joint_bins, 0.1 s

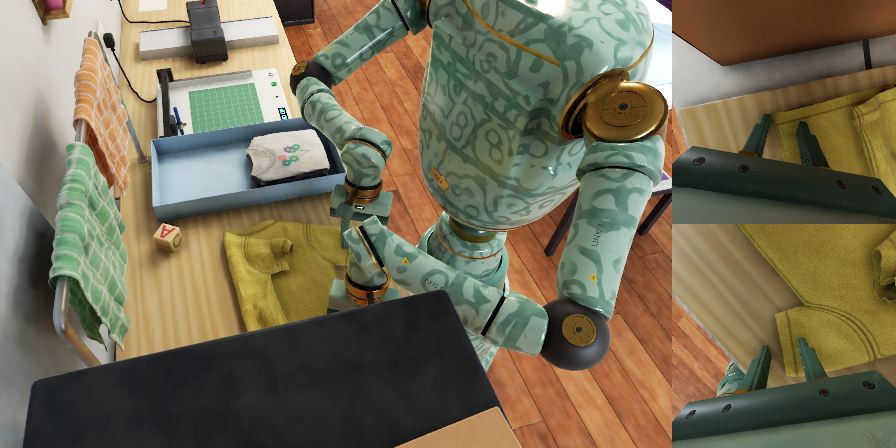R joints 62 12 -81 108 88 -110 74, 365 42 16, 13 17 -98, 78 -62 0, 38. L joints 62 42 -72 107 91 -123 156, 468 239 16, 20 24 -95, 80 -59 1, 37. Torso joints 391. Base. Camera 678 562 795, -29 -57 -76, -90 44 1

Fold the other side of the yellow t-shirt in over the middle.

128 128 128 128 128 128 128 88 128 128 128 128 128 128 128 86 128 128 128 128
